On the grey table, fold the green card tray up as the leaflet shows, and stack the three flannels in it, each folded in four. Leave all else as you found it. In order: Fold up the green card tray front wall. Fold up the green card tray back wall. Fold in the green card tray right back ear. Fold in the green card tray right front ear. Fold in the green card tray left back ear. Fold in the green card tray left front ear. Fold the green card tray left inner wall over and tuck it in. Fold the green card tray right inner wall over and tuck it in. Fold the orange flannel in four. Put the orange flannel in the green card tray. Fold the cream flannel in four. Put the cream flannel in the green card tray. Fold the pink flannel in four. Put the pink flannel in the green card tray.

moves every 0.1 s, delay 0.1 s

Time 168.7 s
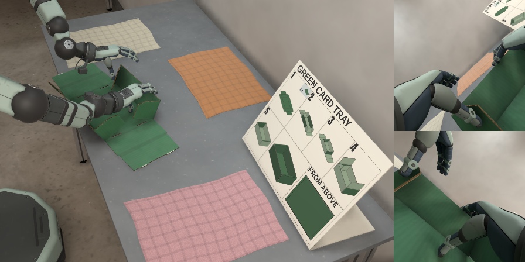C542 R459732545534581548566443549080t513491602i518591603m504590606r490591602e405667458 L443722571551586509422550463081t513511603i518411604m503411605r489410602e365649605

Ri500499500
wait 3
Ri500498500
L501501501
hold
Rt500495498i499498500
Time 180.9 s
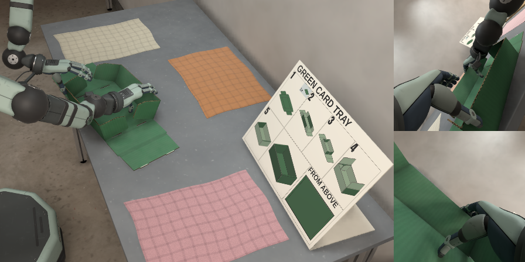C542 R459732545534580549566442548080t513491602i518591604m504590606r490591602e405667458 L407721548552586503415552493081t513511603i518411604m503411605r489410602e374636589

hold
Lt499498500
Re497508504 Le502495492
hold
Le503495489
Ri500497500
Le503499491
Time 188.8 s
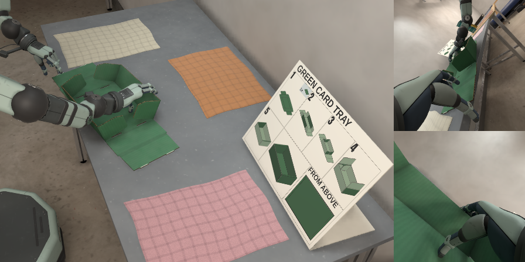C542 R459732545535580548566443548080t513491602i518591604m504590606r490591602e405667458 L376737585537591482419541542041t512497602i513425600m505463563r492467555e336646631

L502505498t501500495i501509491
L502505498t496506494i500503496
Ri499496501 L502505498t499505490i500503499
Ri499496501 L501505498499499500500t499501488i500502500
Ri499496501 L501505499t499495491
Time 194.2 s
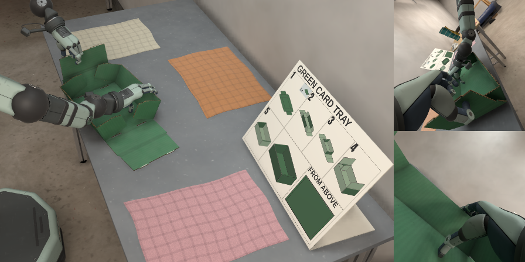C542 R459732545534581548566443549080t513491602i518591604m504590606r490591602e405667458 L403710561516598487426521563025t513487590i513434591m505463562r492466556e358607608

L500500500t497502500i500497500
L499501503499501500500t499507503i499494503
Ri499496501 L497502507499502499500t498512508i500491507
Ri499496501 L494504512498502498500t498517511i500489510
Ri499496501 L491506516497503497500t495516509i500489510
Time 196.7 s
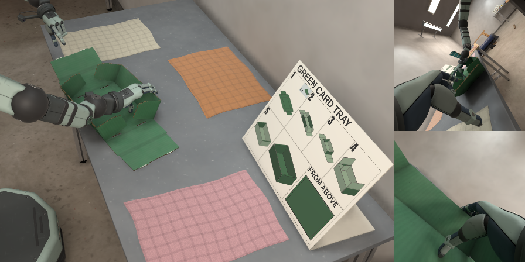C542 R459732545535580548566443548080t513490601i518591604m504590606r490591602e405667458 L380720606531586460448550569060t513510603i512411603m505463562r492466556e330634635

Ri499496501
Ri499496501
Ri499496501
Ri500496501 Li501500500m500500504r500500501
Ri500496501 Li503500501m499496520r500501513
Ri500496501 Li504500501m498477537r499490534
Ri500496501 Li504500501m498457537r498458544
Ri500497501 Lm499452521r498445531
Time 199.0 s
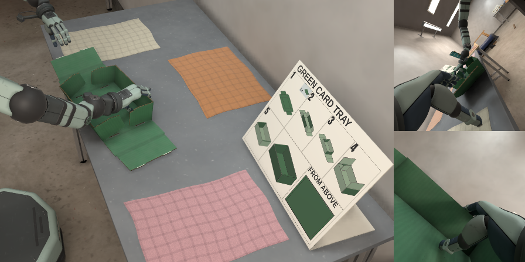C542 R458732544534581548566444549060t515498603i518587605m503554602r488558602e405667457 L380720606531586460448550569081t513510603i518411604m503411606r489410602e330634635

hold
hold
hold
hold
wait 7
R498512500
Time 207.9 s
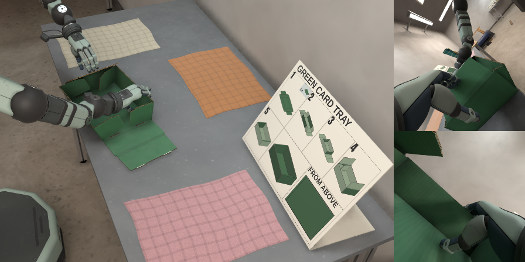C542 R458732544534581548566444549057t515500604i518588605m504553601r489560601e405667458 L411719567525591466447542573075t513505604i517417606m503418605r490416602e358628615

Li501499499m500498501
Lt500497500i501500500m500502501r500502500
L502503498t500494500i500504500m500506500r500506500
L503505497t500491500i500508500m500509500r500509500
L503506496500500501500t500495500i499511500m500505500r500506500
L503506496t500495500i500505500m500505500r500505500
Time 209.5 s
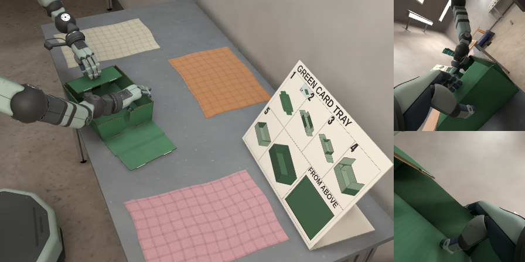C542 R458732544534581548566444549057t515501604i518588605m504553601r489560601e405667458 L414724563526590465447543573052t513493605i518429605m504428604r490428602e361635613

Rr501503501 L500510501
Rr502504502
Rr503505502 Li500501500
L500509500m499502502
Rr500499500 Lm499503502
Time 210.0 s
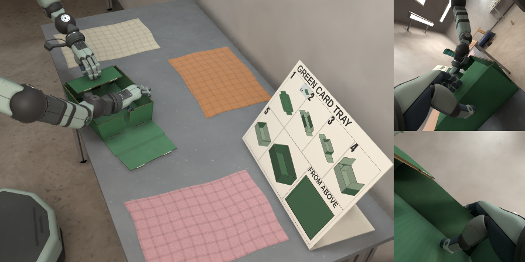C542 R458732544534581548566443549057t515501604i518588605m504553601r492565604e405667458 L414725563527590465448544573053t513493605i518428605m504427604r490428602e361636613

Rr498495498 Li500502500
hold
L499508502m499503503
L498507503
Rr500501501 L498506504m500504502
Rr500502501 L497505504
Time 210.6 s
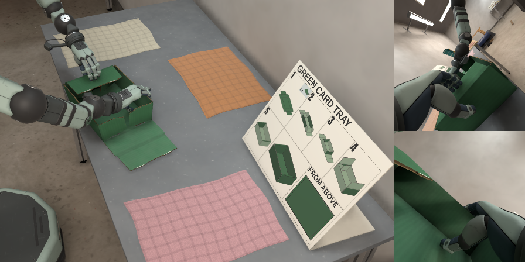C542 R458732544534581548566443549056t515501604i518588605m504553601r490561602e405667458 L413725564526590465447544573052t513493605i518429605m503427606r490428602e360636613

Rr500502501 L497505505i499500500m500506500
L497504505
L497503506m500508499
Rr500499500 L497502506m500508499
Rr500499499 L497501505i501500501m500509499
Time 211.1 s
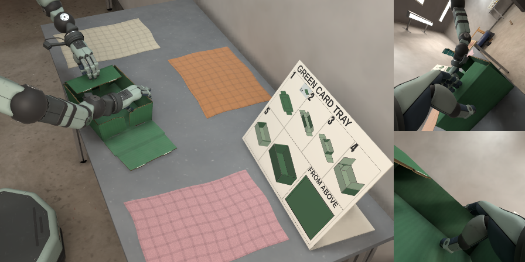C542 R458733544534581548566444549056t516501604i518588605m504553601r490563603e405667458 L412725566525590465447543573053t513493605i517429605m503426607r490428602e359635614

L498501503i501500500m500509498
Rr500498499
Rr500499500
R501501500500500500500 L501501500500500500500
Lm501504500
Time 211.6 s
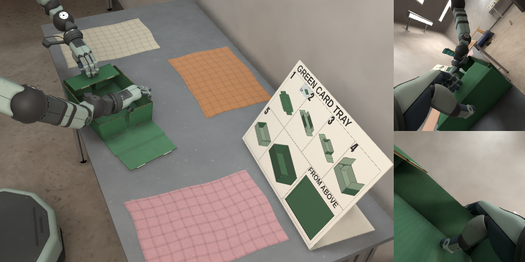C542 R458733544533581547567444549056t515502604i518588605m504553601r490561602e405667457 L411724566525590466447543573050t513493605i518429605m503431605r490428602e359634615

R500501501r500501500 L500501501m501503500
Lm500502500
Lm500501500
hold
R498504500 Lm500500501
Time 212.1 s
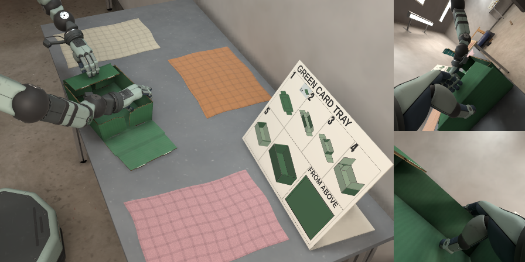C542 R458732544533581548567444549058t515500604i518588605m504553601r490562602e405667457 L412724566526590465447543573050t513493605i518429605m504432605r490428602e359634615

R498506500 Lm500499501
R498508499r500499500
R499509500 Lm500499500
R499510500
hold
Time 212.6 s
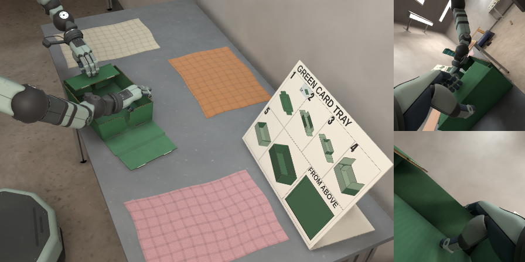C542 R458732544533581548567444549057t515501604i518588605m504553601r490561602e405667458 L411724566526590465447543573051t513493605i518429605m503430605r490428602e359634615

R499510500
hold
Rr500500501 Lm500500501
hold
Rr499500501
Rr499500500 Lt500497500i500504500m500504500r500503500
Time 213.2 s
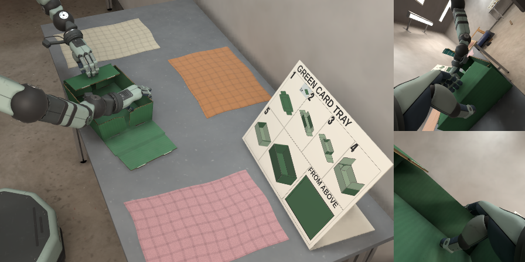C542 R458733544533582548567444549056t516502604i518588605m504553601r490562603e405667458 L411724566526590465447543573051t513493605i518429605m503429606r490428602e359634615

Rr500499499 L500501499501500501500t500495500i500505500m500505499r500505500
L501501499i500505500r500505500
L501501498t500496500i500505500m500505500r500505500
L502502498t500496500m500505500r500504500
L502502498501500501500m500505500
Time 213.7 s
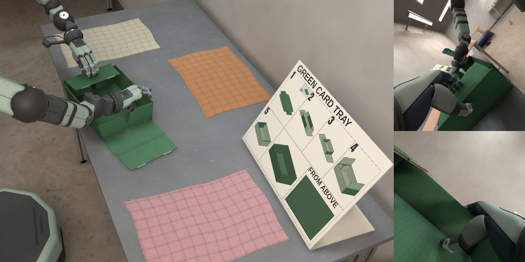C542 R458733544533582548567444549056t516502604i518588605m504553601r489561602e405667458 L412724566525591466447542573043t513488605i518434605m503432605r490434602e359633614

Rr501500500 L502504498502500502500t500496500m500501500
L501505498503500503500t500489498i500507499m500504499
L501507499504500504500t501481496i500512498m501506499r500504500
L501509499505500504500t501480495i500513498m501508499
Rr499500500 L502510499507499505500t502484496i499513498r500504500
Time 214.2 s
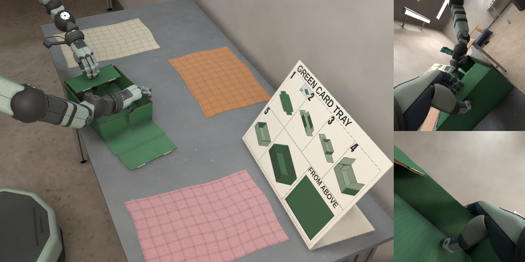C542 R458733544533582548567444549056t516502604i518588605m504553601r490561602e405667458 L412725564522593469446538575030t513478604i518436605m503434605r490438602e361632612

L501509499t501494498i499509498r500504500
L501501500500500500500t500501501i499505500m500503500
R500510501 L501501501r500501500
Lr500501500
Li500502500m499500500
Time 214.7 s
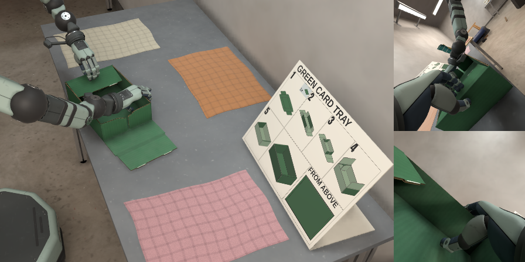C542 R458733544533582548567444549056t516502604i518588605m504553601r489561602e405667458 L413725564520594471445535576027t512479604i517440605m504438605r490442602e362631611

hold
Lt501498499r500501500
L501503500502500501500m500501500
L500504500504500502500t500500499i500501500m501500500
L500506500506500504500t500501500
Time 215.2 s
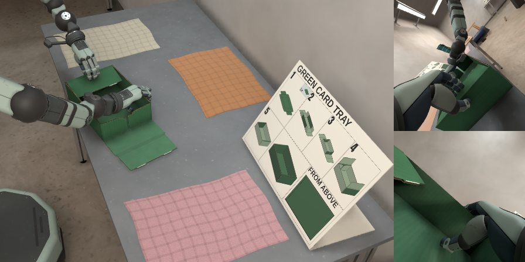C542 R458733544533582547567444549056t515502604i518588605m504553601r489561602e405667458 L413725564520594473445534576027t513479604i518440605m503438605r490443602e362630611

L500508500507500506500t500502501
L500510500508499507500t500503501m500499500
L500514501509499507500i500500499
L499517501509500507500t500502500r500499500
L499520502508500507500
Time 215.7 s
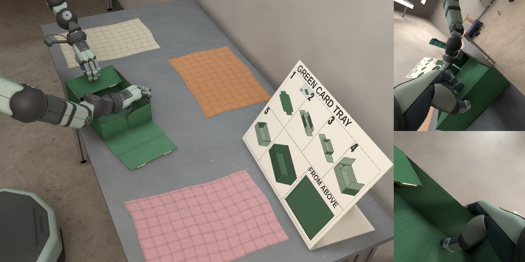C542 R458733544533581548567444549055t515503604i518588605m504553601r489561602e405667458 L413725564513598484443521579031t513482604i518439605m504437605r490444601e365625606

R501511501 L499524503508500508500i500500501
L498527504509500508500r500498501
R501511501 L497529504509499508500r500498501
L496531505509499508500t500498500
R502512502 L496532506508500508500t500493499i500503501m500499502
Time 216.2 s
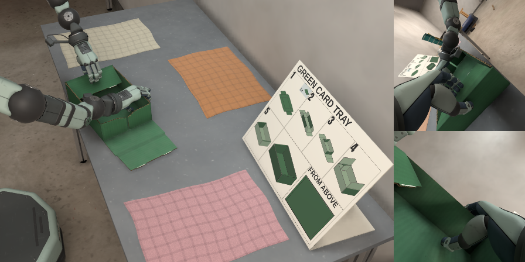C542 R457733544534581548566444549054t515504604i518588605m504553601r489561602e404668458 L413728563506600494441509580034t513485604i518438605m504438603r490442601e368623600

L498525503t500492499i500504500m500500502
L501506502t500502500i500498500m500500501r500495500
R498510500 Lt500505501i500497501r500494500
Li500497501r500494500
R498509500 Lt500502500r500499500
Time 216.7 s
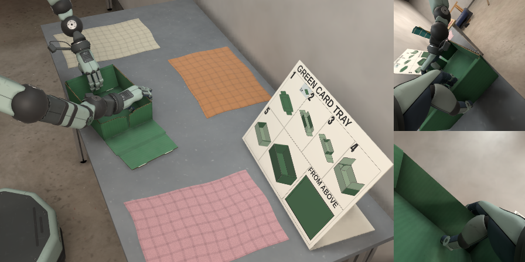C542 R458733544533581548567444549052t517505604i518588605m504553601r489562602e405667458 L413734564502600497441503581036t513484605i518436606m504436606r490435602e370626598

hold
R498510500r501500500 Lm500501499
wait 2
Rr500500501 L500500501t500498500i500502499m500501500r500502500
Rr499500501 L499500502t500495500m499500500r500505500
Li500501500m499500500
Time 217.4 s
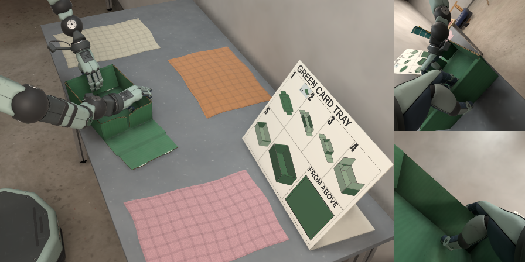C542 R458733544533581548567444549052t517506604i518588605m504553601r490562603e405667458 L413734564502600498441503581035t513483604i518435605m503435605r490437602e370626598

Rr499499500 L498501503t500496500i500501500m500501500r500499500
Rr499498499 Lt500497500i499500500m501501500r500499500
Rr499497498 L499500503t500497500i500501500
Rr500498498 L499500503t500497500i500501500m500501500
Rr501499498 Lt500497500i500501500
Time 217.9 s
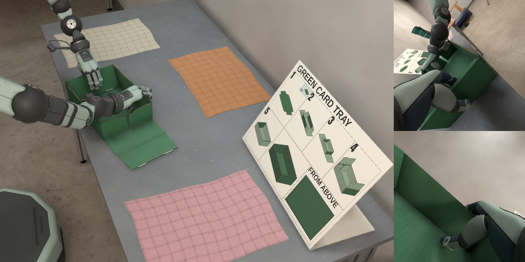C542 R458733544533581548567444549052t517506604i518588605m504553601r488560601e405667458 L412734565502600498441503581031t513477604i518434606m503434606r490436602e369625598

Lt500497500i500501500
Rr501502502 L499500502
Rr500503503 Lt500498500
Rr500502502 Lt500498500
Lt500498500
Rr500499500 Lt500497500i500501500
Rr500498499 Lt500491497i500507499m500504499r500502500
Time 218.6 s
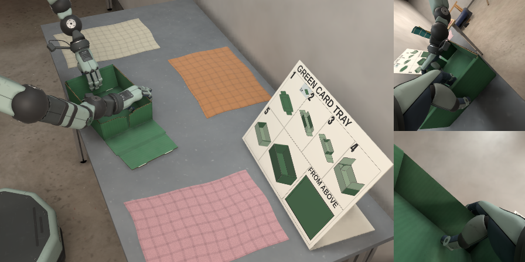C542 R458733544533581548567444549052t517506604i518588605m504553601r490562603e405667458 L412734565502600498441503581028t513474605i518434606m503434606r490436602e369625599

Rr500497498 Lt502481493i500513498m500508498r500504499
Rr500497498 Lt503473487i500518496m501511497r500505499
Lr500505499
Lt503476488i499516496m500509498
hold
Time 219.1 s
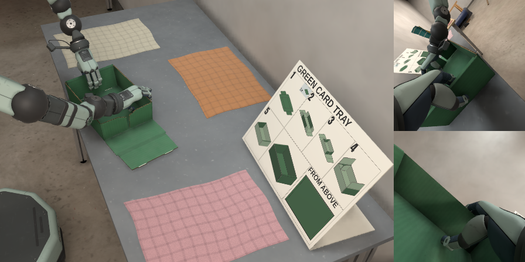C542 R458733544533581548567444549052t517506604i518588605m504553601r490559601e405667458 L412734566502600498441503581018t513469603i518439605m503439605r489439602e369625599

Lt504468481i499521494m500511497r500505499
Lt505466479i500522493m501512496
Lt505464477i500523492m501513496r501505499
L501498500r501505499
Lm500511496r500505499
Lt505466478r500504499
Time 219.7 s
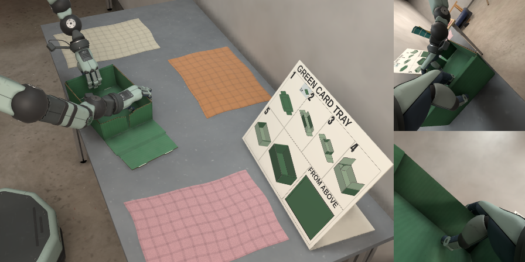C542 R458733544533581548567444549052t516506604i518588605m504553601r490559601e405667458 L411734566501600498441503581013t514467603i519442605m504442604r490442601e369625599

Lt505467479i498519493m500509497r500504499
Rr500504503 Lt504472481i498518493m500508497r500503500
Lt504471481
Lm500509497r500503500
Lr500504499
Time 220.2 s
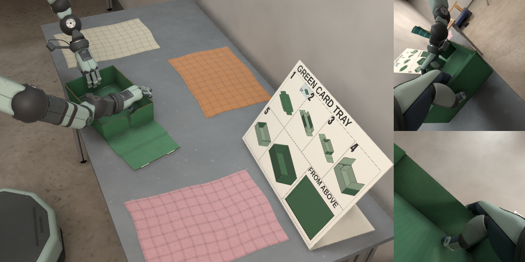C542 R458733544533581548567444549052t515506604i518588605m504553601r489564604e405667458 L411734566501600498441503581003t514462602i518446604m503446604r489446601e369625599

Rr501498500
Rr501495498
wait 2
L502500498
L502502498t504471481m501509496r501505499
L502505498
L502507498
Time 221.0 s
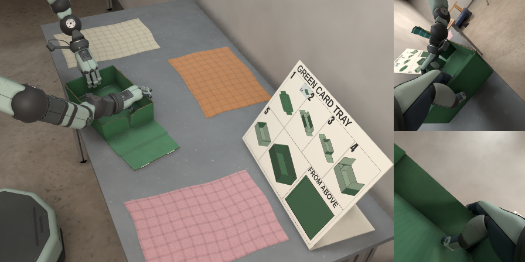C542 R458733544534581548567444549052t515506604i518588605m504553601r490560602e405667458 L411734566502600497442503581003t513462602i517446604m503446604r490446601e369626599

R498511500 L502507499
hold
Lt505469478m500507497
R498512500
hold
L502506498
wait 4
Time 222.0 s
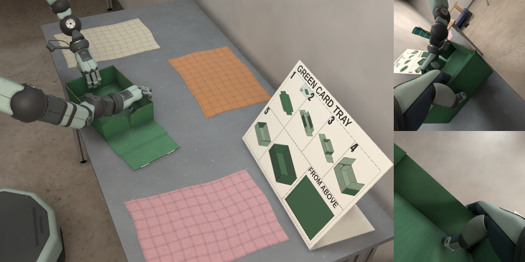C542 R458733544534581548567444549051t515506604i518588605m504553601r490560602e404668459 L411734566502600497442503581003t514462602i517447604m504446603r490447601e369626599

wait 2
L502507499
L502510499
L501513499
L501514499
L501514500
L501514500
L500515500
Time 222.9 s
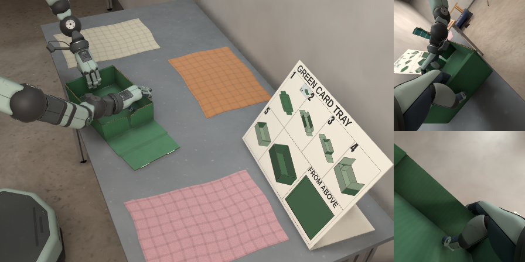C542 R458733544534581548566443549051t515506604i518588605m504553601r490560602e404668459 L411735566503600497442504581003t514462602i517447604m504446603r490447601e369627599

R499513500
L500515501
L501516501
hold
hold
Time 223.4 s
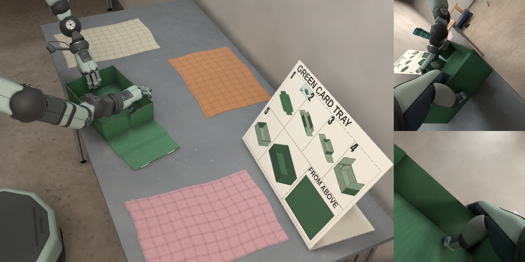C542 R458733544534581548566443549051t515507604i518588605m504553601r490561602e404668459 L411736566503600496442505581003t514462602i517447604m504447603r490447601e369628599

L500516500
hold
hold
L500516500
hold
L500516500
L500516500
L500517500
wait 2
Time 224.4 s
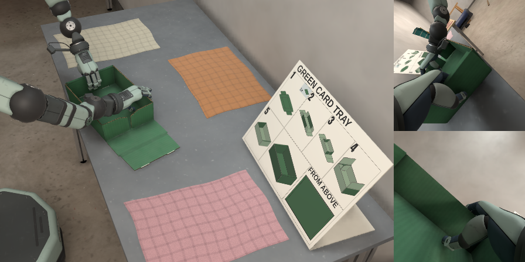C542 R458733544534581548566443549051t515507604i518588605m504553601r490561602e404668459 L412737566503600497442505581003t514462602i517447603m504447603r490447601e369629599

hold
R499511500t500495500r500501500 L500513500
R499509500t499500500r500501500 L500511501
R499507500t500499500i500501500m500501500 L499509501
R499505500t500498500 L499508501
R499505500t500496500i500501499m500502500r501500500 L499506502
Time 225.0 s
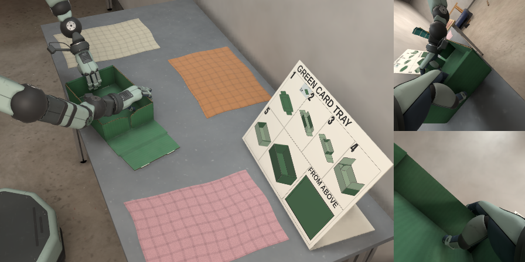C542 R458733544533581548567444549051t515508604i518589604m504554601r490563602e405667458 L412736566503600497442504581003t514462602i517447604m504446603r490447601e369628599

R500505500r500501500 L499505502
R500500500t500491500m500506501r500505500 L499505502
R501492500t498485500m500515503r499514500
R501481500499500500500t498481498i500503499m500522503r500519500
R501472500498499500500t498484497i500503499m500523502r500520500
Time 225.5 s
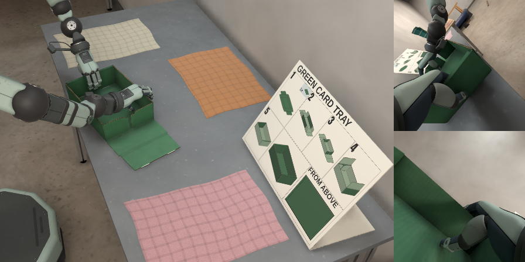C542 R459730544533582547567444550071t514494604i518587605m503569604r490576602e406664457 L412736566502600497442504581003t514462602i517446604m504446603r490446602e369627599

R500465498496498501500t499494499m500520501r500514500
R498462494493496503500t500500501e507467481
R496466487491494503500t500503501m500507500r500503500e505465479
R495474479490491503500e501467476
R494484469491490502500
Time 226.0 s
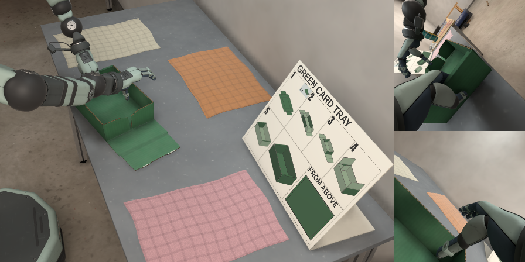C542 R457713538526588539563454562080t513490603i518590604m503589605r490590602e409647446 L412736566502600497442504581003t514462601i517446604m504446603r490446602e369627599

R494490461493489502500
R493495458494490501500
R493496457494491501500
R492497457495491501500
R491498457495492501500
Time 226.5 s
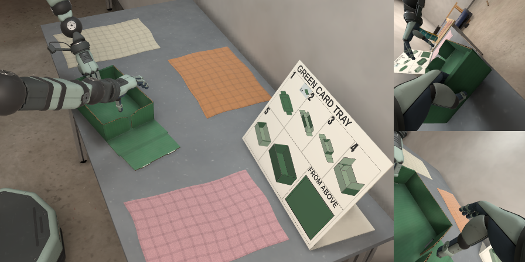C542 R453710516519593532552463577080t513490603i518590604m503590605r490590602e403638429 L412736566502600497442504581003t514462601i517446604m504446603r490446602e369627599

R490499458495492501500e483493472
R489499458495491501500e481494473
R487500458497491501500e480497474
R485502459499492500500e478500474
R482507460501493500500
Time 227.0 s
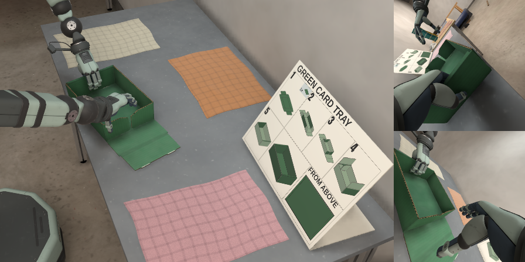C542 R447710494513595529539468586080t513490603i518590604m503590605r490590602e392635414 L412736566502600497442504581003t514462601i517446604m504446603r490446602e369628599

R481509462502494500500
R480511464502494500500
R480512466501494499500 L498505502
R482512470501494499500
R484511476501495500500
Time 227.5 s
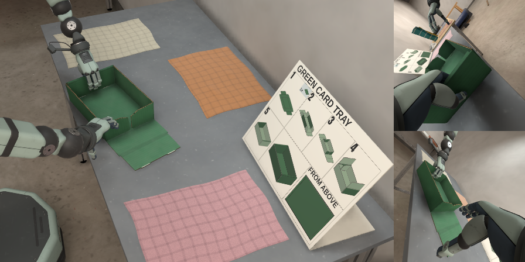C542 R437715475511593534529464589080t513490603i518590604m503590605r490590602e380638404 L412736566502600497442504581003t514462601i517446604m504446603r490446602e369628599

R487509482501497500500
R489508486501498500500
R493505490500498500500
R495503495 Lt505470479m500508497r500505498
R498501499
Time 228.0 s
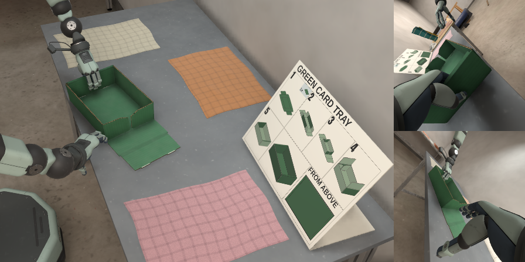C542 R432719468510593535525463590080t513490603i518590604m503590605r490590602e376639401 L412736566502600497442504581003t514462602i517446604m504446603r490446602e369628599

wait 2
R499499501
hold
L498503502
L498502502
L498502502
L498501502
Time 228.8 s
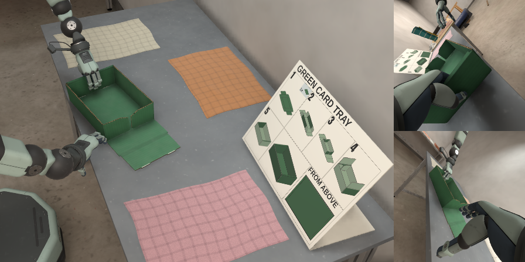C542 R432719468510593535525463590080t513490603i518590604m503590605r490590602e376639401 L412736566502600497442504581003t514462602i517446604m503446603r490446601e369627599

L498501503
L499501504500501500500
L500501506500503500500
L501501508501505500500
L502501510501507500500
